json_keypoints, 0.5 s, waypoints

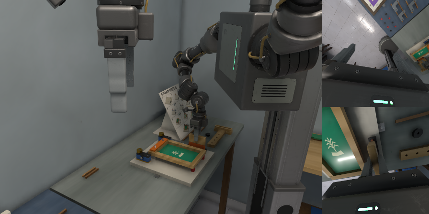R 158 -314 88, 0 0 -100, -52 -85 0, 17. L 428 477 586, 0 0 -100, 0 -100 0, 110. Base. Camera 381 856 703, -3 -93 -36, -100 2 2
{"right": {"points": [157.9, -313.7, 208.0, 167.4, -297.6, 88.0, 148.0, -329.5, 88.0]}, "left": {"points": [427.7, 477.4, 706.5, 427.6, 412.3, 586.5, 427.6, 542.3, 586.4]}, "base": [0.0, 0.0, 0.000]}

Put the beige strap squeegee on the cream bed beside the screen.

{"right": {"points": [157.0, -313.7, 196.8, 162.1, -304.9, 76.9, 151.7, -322.1, 76.8]}, "left": {"points": [427.5, 477.2, 706.6, 427.5, 412.1, 586.6, 427.5, 542.1, 586.6]}, "base": [0.1, -0.1, 0.000]}
